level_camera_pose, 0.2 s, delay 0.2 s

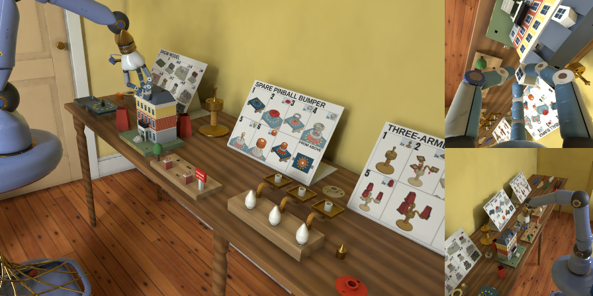R -282 434 1367, 25 95 19, 75 -31 58, 19, tips 0 -15 145, 17 8 146, -17 8 146. Base. Camera 701, 2 44 90, 100 -4 0
R430609592525595519575469558019t500500500i500500500m500500500 B500500500

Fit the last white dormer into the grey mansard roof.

R427609601524595519575469559005i496499499m504499499
